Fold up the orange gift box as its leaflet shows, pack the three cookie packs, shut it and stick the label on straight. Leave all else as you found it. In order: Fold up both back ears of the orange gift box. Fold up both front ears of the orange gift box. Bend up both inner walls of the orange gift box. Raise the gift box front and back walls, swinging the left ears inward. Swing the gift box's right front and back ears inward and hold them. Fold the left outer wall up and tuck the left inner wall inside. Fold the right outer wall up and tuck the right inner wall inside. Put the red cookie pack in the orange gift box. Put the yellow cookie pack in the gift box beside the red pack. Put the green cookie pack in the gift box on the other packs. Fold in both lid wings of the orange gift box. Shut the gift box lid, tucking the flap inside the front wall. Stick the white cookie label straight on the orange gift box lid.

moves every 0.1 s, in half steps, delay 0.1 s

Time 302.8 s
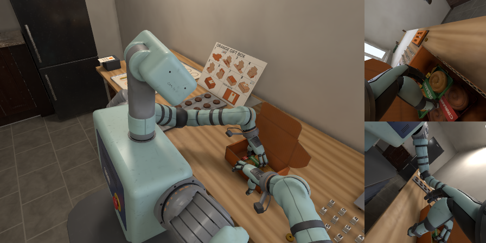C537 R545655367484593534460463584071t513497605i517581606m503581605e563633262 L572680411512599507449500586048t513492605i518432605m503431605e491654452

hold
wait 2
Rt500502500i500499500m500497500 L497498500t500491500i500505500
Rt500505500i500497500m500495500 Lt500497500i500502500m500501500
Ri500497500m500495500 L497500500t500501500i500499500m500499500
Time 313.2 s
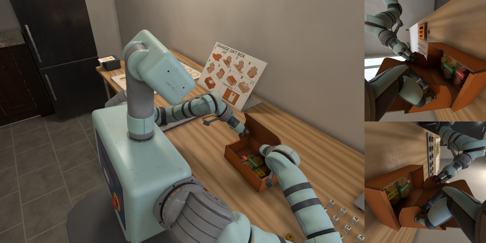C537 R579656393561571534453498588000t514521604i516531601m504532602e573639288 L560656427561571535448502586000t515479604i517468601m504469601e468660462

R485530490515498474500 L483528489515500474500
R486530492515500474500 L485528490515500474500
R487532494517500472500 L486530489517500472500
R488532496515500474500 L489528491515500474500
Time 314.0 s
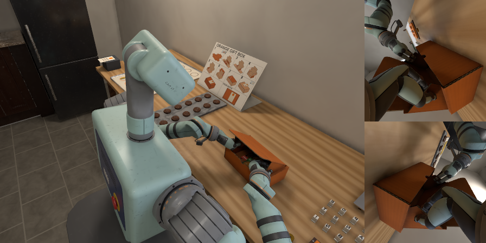C537 R575666391579541545452497588000t514521604i516531601m504532602e557659280 L556666424579541545449503586000t515479604i517468601m504469602e449674451

R498500499t500512497i499494496m500499499
R500500497t500499500i500499500m500499500
R500498497i500501500m500501500 Lt499478493i498514491
R500498497t500499500i500502501m500502500
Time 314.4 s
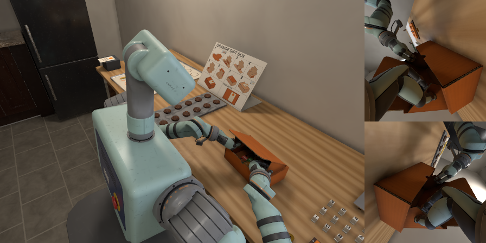C537 R575666390579541545452497588000t513518604i516531601m504532602e557659279 L556666424579541545449503586000t515479604i517468601m504469602e449674451

R501498496t501500499i500503501m500503500
R496494492t501499499i500503501m500504500
R476480476t501495500i501517504m500512502
R462466455499502502500t500490500i501523504m500525503
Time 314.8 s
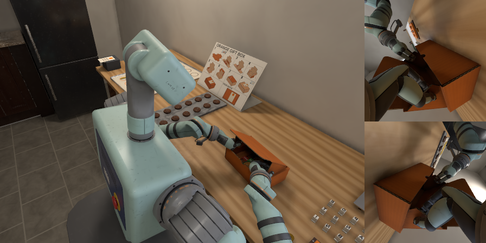C537 R574665389579541545452497588006t514516604i516534602m504535602e557658278 L556666424579541545449503586000t514479604i516469601m504469602e449674451

R492466443497512510500t499484500i501529503m499527503
R533472439497522520500t499484500i501526501m499525502
R554474438496528525500t499485500i500524500m499521501 Lt502479493m500503497
R556474442496528525500t500488499i500521499m500517501e508458468
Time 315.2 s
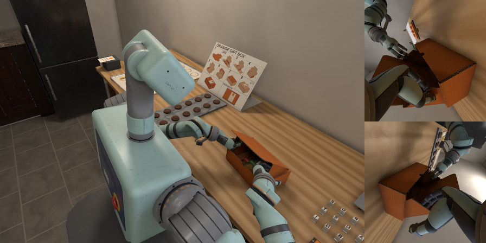C537 R575659376579550536462494592055t513499604i518567606m504568606e556653270 L556666424579541545450503586000t512479604i516469601m504467603e449674451

R548470452494530523500t500492499i500517498m500518498
R538466461494530523500i499512498m498507499 Lt501483495i497516489m501507496
R527460478495530522500i500507499m497497501 Li497518488
R519456492497532523500i500501500m493485505 L495500506
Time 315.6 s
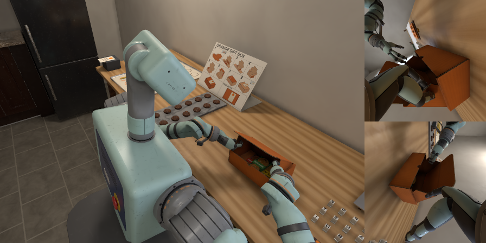C537 R584654367573566518482493598080t513489603i518590604m510611598e560644266 L557665423580541545450503586000t513475603i517465603m504465603e450674451

R510454503496532525500m490479507 Lt501485495i497516489m501507495
R504452511497532523500m488472509 Lt502481492i498513492m501506496
R495454519496530525500m498491502 Lt502477491i498509495m501503498
R494454521496530525500m501497501
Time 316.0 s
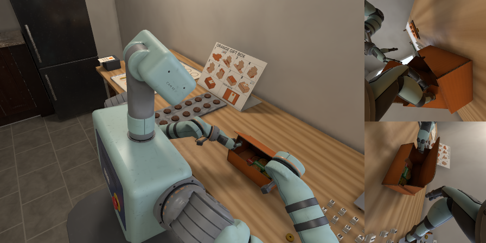C537 R586645367562579500506496600080t513489603i518589604m502590604e569637275 L556666424579541545449503586000t513477604i517467602m504467603e449674451

R491458524496530525500m501501501
R487464526496528525500
R484472530496528525500
R481478536496528525500
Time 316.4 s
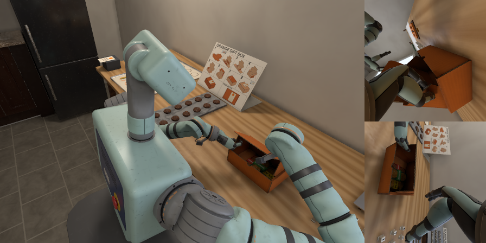C537 R583638372544588485528502596080t513489603i518589604m503589605e578625289 L556666424579541545449503586000t513476603i517466602m503466603e449674451

R476484543497528526500
R472486544497528526500
R471490546496526525500
R471492546496526525500
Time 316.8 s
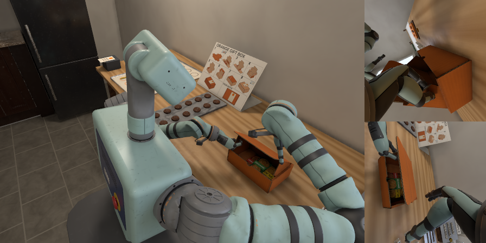C537 R578635382522594475546513588080t513489603i518589604m503589605e582613304 L556666424579541545449503586000t513476603i517466602m503466603e449674451

R474494546496528525500
R477498545496528525500
R481506546497526526500e492492555
R486512547497526526500e491504554
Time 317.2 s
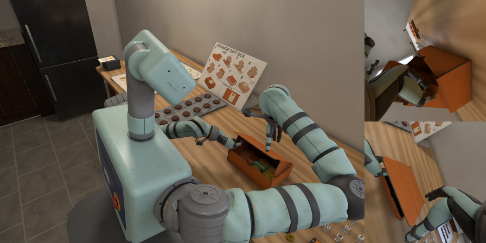C537 R572635392498595469560526576080t513489603i518589604m503589605e581604317 L556666424579541545449503586000t513476603i517466602m503466603e449674451

R488520547496528525500e489508553
R491526547497528523500
R494528546497528523500
R493528541497526523500
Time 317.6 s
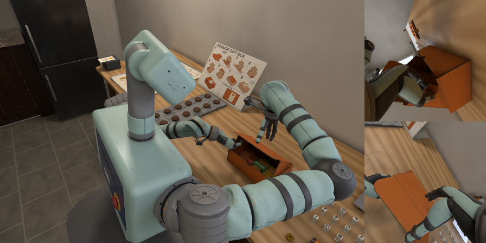C537 R570640403473591469568541561080t513489603i518589604m503589605e579605329 L556666424579541545449503586000t513476603i517466602m503466603e449674451

R491526521
R490522500500504503500
R487520490
R490518490
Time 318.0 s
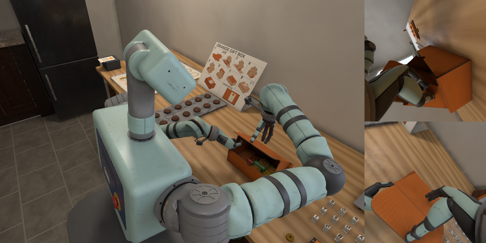C537 R567646407462588471570548553080t513489603i518589604m503589605e578608334 L556666424579541545449503586000t513476603i517466602m503465603e449674451

R492512494
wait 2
Rt500502501
Lt502485495i498509495
Lt501495499i499503499m501501500
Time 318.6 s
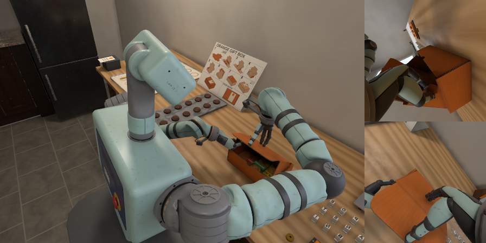C537 R566649406462588471570548554080t513488603i518589604m503589605e578610333 L556666424579541545449503586000t513476603i517466602m503465603e449674451

L497496500t500501500i500499500m500499500
Rt500503501 L496496502
L498496503t500501500i501498501m499498500
L498496503t500502500i501497502m499497500
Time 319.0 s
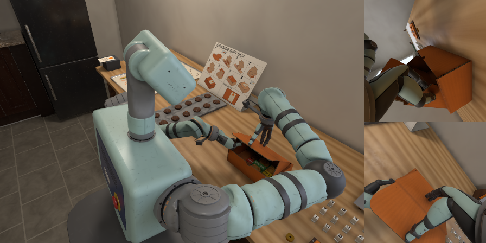C537 R566649406462588471570548553080t514489603i518589604m503589605e578610333 L556666424579541545449503586001t514478604i517465603m503464604e449674451

L492494501t500505500i501491502m498491502
L466480491t499509501i501477501m498480502e481506492
L440466488t499513500i501466499m499476501e466502498
Rt498502501 L439468523495500506500t499516500i499472498m500480500e455476534
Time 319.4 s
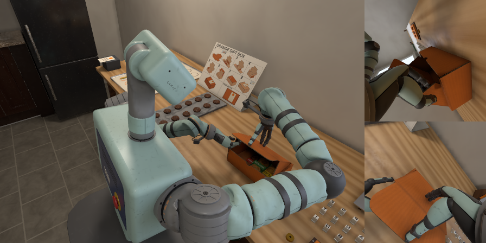C537 R567649406462588471570548553080t514489603i518589604m503589605e578610333 L551663424579541545449503586021t513484604i518452606m501451606e446674451

L451478566493498512500t500518500i499478499m502484500
L464484581490498515500t500515500i499488501m502483500
L478488577489500517500t500508500
L502490562488500521500t500501500
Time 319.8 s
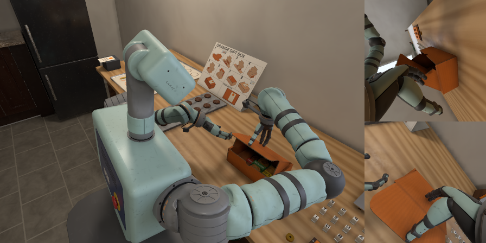C537 R566649406462588471570548553080t512490603i518589604m503589605e578610333 L541659437575551543449504586066t513504604i518424605m503428606e436665462

L524492550485498526500t500497500
L546496539482498529500t500495500
R501498496 L558500533482498529500t500495500e580460528
L563502530482500529500t500497500e586466517
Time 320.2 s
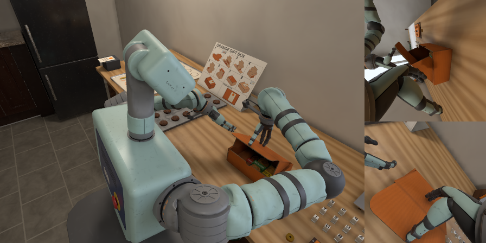C537 R566649406462588471570548553080t512490603i518589604m503589605e578610333 L548659448562569536447503585066t513501604i518423605m503423605e442651474

Rt500501500 L564502528482500529500e588466511
L565502521482498529500e590468502
L564502510482498529500
L566504491485500529500
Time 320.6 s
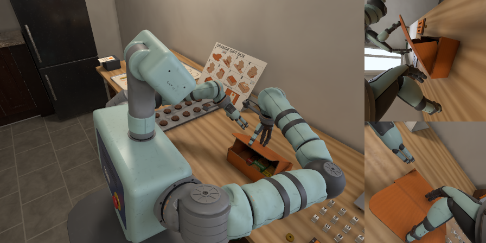C537 R566649406462588471570548553080t512489603i518589604m503589605e578610333 L562661454544586525446503584064t513499604i518423605m503423605e461643476

R498498496501500498500 L568508472485500529500
R492504494507500491500 L570512453483498528500
R486512489515500484500 L570514438483498528500
R483516486516500480500t501502500 L562520429487498523500
